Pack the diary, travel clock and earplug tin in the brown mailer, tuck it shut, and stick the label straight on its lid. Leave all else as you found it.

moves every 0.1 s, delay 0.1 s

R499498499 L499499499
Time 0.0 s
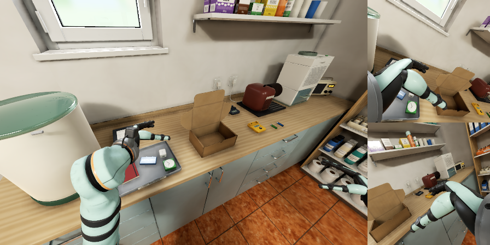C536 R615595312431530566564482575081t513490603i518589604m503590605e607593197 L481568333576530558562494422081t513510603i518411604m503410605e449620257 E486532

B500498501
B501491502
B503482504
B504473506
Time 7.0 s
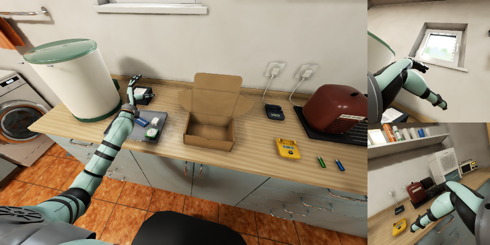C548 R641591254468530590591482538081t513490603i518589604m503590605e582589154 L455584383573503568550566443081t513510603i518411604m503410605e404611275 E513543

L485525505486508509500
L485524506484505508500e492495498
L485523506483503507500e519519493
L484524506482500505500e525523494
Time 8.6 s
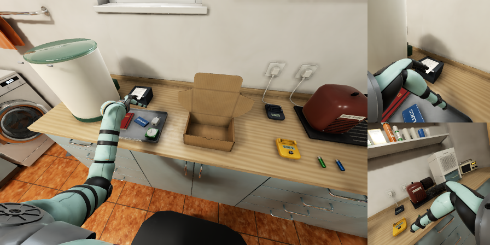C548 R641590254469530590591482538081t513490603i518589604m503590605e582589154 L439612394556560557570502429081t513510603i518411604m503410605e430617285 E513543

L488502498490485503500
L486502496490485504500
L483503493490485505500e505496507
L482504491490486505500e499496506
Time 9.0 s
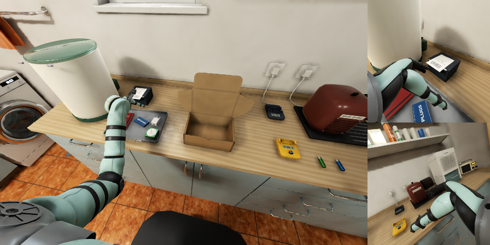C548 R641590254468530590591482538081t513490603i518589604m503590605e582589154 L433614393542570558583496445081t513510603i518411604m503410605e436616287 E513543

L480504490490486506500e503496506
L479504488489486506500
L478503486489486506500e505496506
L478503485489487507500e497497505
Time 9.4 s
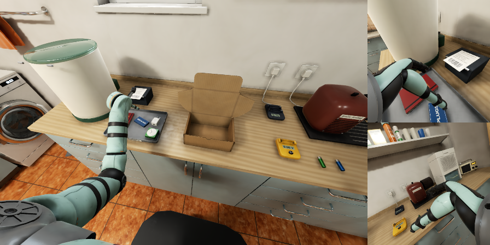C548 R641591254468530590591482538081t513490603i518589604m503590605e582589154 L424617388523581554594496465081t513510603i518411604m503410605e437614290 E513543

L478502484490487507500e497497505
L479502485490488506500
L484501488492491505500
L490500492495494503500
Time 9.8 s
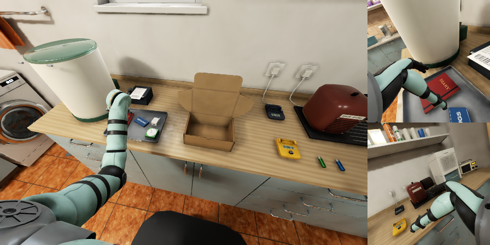C548 R641590254468530590591482538081t513490603i518589604m503590605e582589154 L413619381505590543599501485081t513510603i518411604m503410605e437613292 E513543

L495499496497497502500
hold
hold
hold
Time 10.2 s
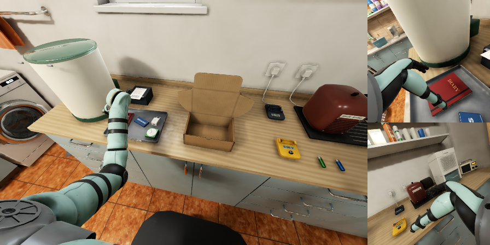C548 R641590254468530590591482538081t513490603i518589604m503590605e582589154 L411619379500592539599504490081t513510603i518411604m503410605e438612292 E513543

hold
hold
L499498499
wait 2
L499512502
L500526504
L500532504
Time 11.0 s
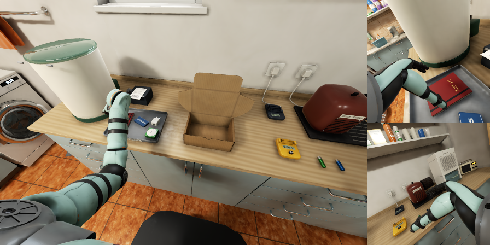C548 R641591254468530590591482538081t513490603i518589604m503590605e582589154 L410623380500592538599504490081t513510603i518411604m503410605e437613291 E513543

L499532503
L500525502e493502495
L500517500e494502496
L499507499
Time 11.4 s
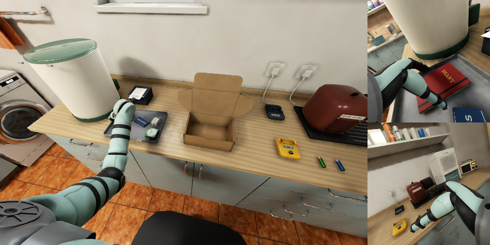C548 R641590254468530590591482538081t513490603i518589604m503590605e582589154 L411635381500592538599504490081t513510603i518411604m503410605e435614289 E513543

L499501499
hold
hold
Lt500495501i500505501m500506500
Lt500489501i500511501m500511500
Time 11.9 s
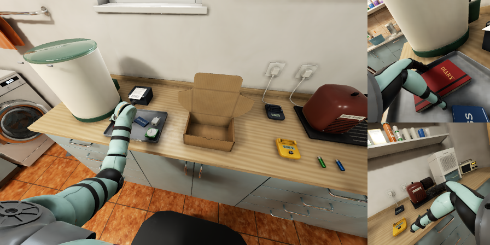C548 R641590254468530590591482538081t513490603i518589604m503590605e582589154 L411637381500592539599504490081t513509604i518412605m503412605e434615289 E513543

Lt500492501i500512501m500512500
Lt500499500i500501500m499500500
Lt500490502i500503501m500500501
Lt500481503i500507502m500502500
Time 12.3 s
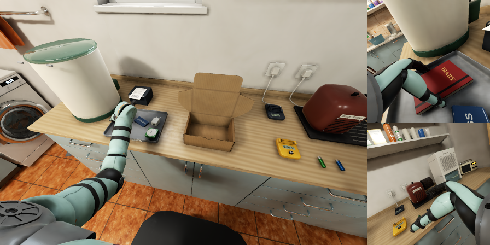C548 R641590254468530590591482538081t513490603i518589604m503590605e582589154 L411637381500592539599504490077t513506604i518417605m503416605e435615289 E513543

Lt501476502i499513502m501506500
Lt501479502i499514502m500508500
L499491500i499515502m500509500
L499477500
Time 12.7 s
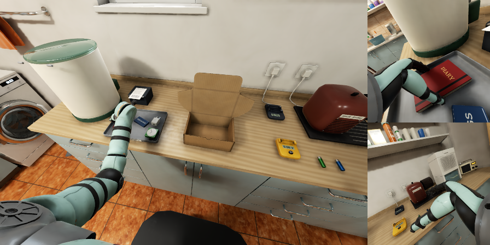C548 R641591254468530590591482538081t513490603i518589604m503590605e582589154 L411636381500592539599504490071t513502605i518422606m503414605e435615289 E513543

L506466498500503499500i499508501m501512500
L517461495500508499500
L527467492500513500500e504502497
L535480490500517501500e496505491
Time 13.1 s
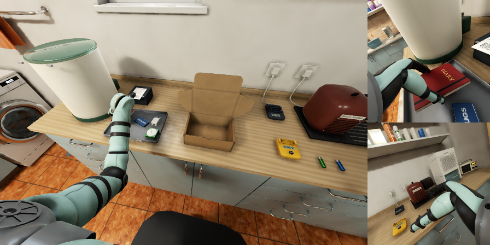C548 R641591254468530590591482538081t513490603i518589604m503590605e582589154 L418622379505592539598504479071t513502605i517422607m503415605e438614290 E513543

L537489489500518500500e497507488
L538492490500519499500e495506490
L538492490500519499500e494505492
L538492490500519500500e499504493
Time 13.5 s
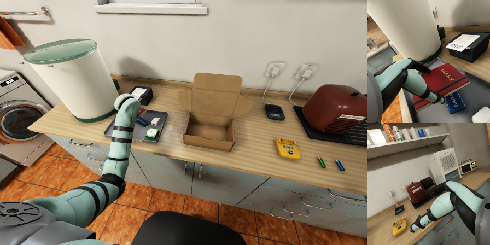C548 R641591254468530590591482538081t513490603i518589604m503590605e582589154 L433618376513592537590504456071t513502605i517422607m503415605e436617286 E513543

L539492489499520500500e503504494
L540492490499520499500t499482500i500507500e502502496
L539492490500519499500e499501498
L538491490500519499500e495499501
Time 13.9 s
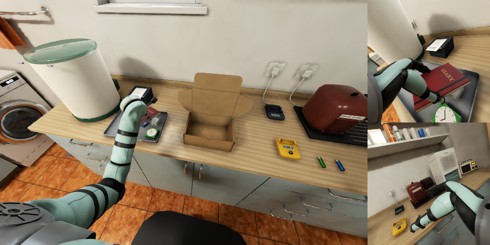C548 R641591254468530590591482538081t513490603i518589604m503590605e582589154 L450615371523592531574504432071t513502605i518422606m503415605e436618284 E513543

L538492490499519499500e497499502
L539492490499520499500
L540492490500520499500
L541493490500519499500
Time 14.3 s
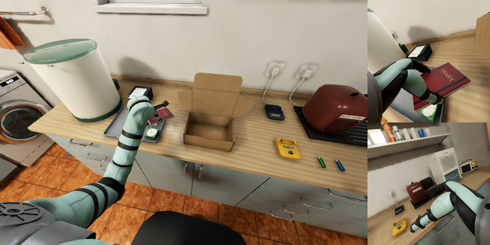C548 R641591254468530590591482538081t513490603i518589604m503590605e582589154 L468612366531592523551504414071t512502605i518422606m503415605e436618284 E513543

L543494491500519500500e508497507
L547495491500520500500e506494510
L550496492500519499500e503491514
L552499493499518499500e504489516
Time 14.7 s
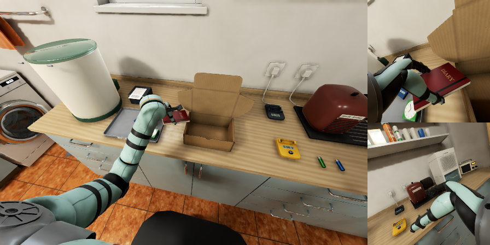C548 R641591254468530590591482538081t513490603i518589604m503590605e582589154 L488610362536593513525504403071t512502605i518422606m503415605e440616287 E513543

L553501494499517499500e510490515
L553501494500517499500e514489515
L553501494500516499500e510485519
L552502495500516499500e512483519
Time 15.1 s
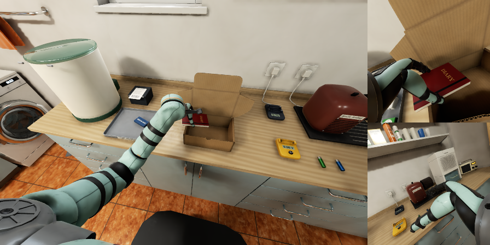C548 R641591254468530590591482538081t513490603i518589604m503590605e582589154 L514611359538593502496503400071t512502605i518422606m503415605e445609296 E513543

L543502496500514499500e512485516
L530500496500509499500e506486514
L516499497500505499500t501482501i499507501e501490511
L506499499e499495505
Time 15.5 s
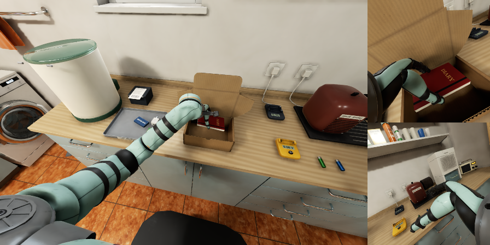C548 R641591254468530590591482538081t513490603i518589604m503590605e582589154 L529612357538593496482503402071t512502605i518422606m503415605e448603302 E513543

hold
L498498500500500499500
L498498499
L499504499
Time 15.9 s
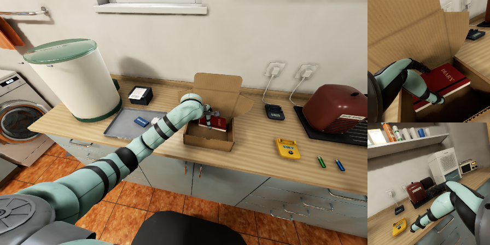C548 R641591254468530590591482538081t513490603i518589604m503590605e582589154 L529612358538592496481503402071t513502605i517422606m503415605e448603303 E513543

L498515499500501499500
L498526499
L498535499
L498538499
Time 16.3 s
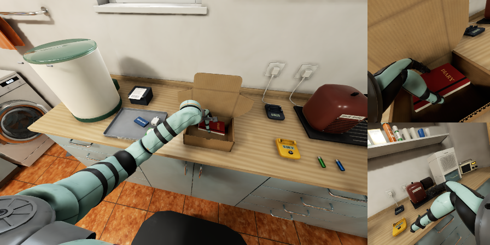C548 R641591254468530590591482538081t513490603i518589604m503590605e582589154 L529624357539592495480503402071t513502605i517422606m503415605e446607299 E513543

L499533499
L499525499501500500500
L499517499
L498509499
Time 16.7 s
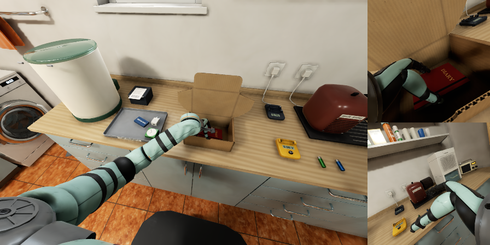C548 R641591254468530590591482538081t513490603i518589604m503590605e582589154 L529635357539592496480504402071t513502605i517422606m503415605e445609297 E513543

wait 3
L499500500t500491501i500503500m501506500
Lt499500500i499500500m500501500
Lt500501500i500499500m500499500
L499499500t500501500i500498500m500498500
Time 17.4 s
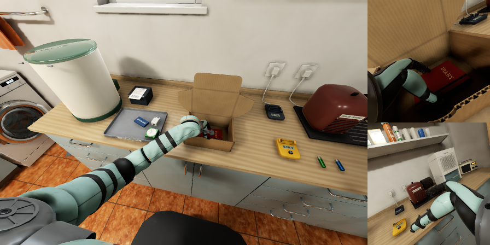C548 R641591254468530590591482538081t513490603i518589604m503590605e582589154 L529637358539592496480505402072t513502605i518421606m503414605e445610296 E513543

L499498500t500502500i500497500m500498500
Lt500502500i500496500m500498500
L500497500t500506499i500493498
L500494500i499492498
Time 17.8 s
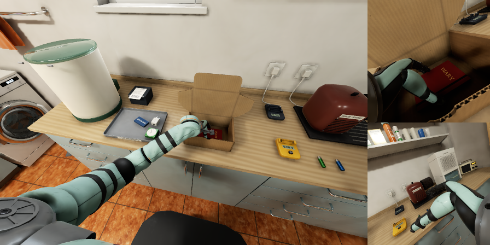C548 R641591254468530590591482538081t513490603i518589604m503590605e582589154 L529637357539592496480504402078t513505605i518418606m503411605e445610296 E513543

L499483500
L499471499
L498459499i500498499e501490512
L496452500e501487514
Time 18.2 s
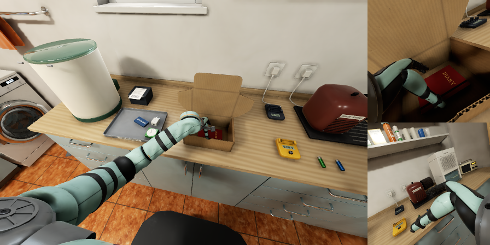C548 R641591254468530590591482538081t513490603i518589604m503590605e582589154 L529630357539592496480504402081t513510603i517412605m503411605e446609297 E513543

L485454501e495488512
L472461503500501500500i501497499m501500500
L459477504
L450490505
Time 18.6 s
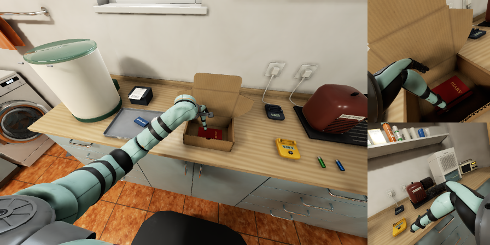C548 R641591254468530590591482538081t513490603i518589604m503590605e582589154 L523611358539592496480504402081t513510603i517414605m503411605e442604302 E513543

L447496505499501501500
L447498505
L447500505500501500500
L447502504500501500500
